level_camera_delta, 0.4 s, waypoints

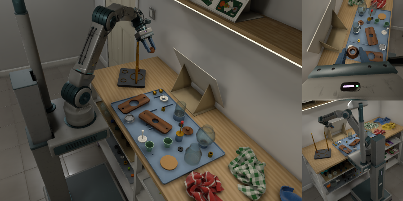R 46 672 1331, 50 74 -45, -67 0 -74, 39. Base. Camera 1024, 4 63 78, 100 -7 0

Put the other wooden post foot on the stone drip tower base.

R383461612500474500494 B500500500
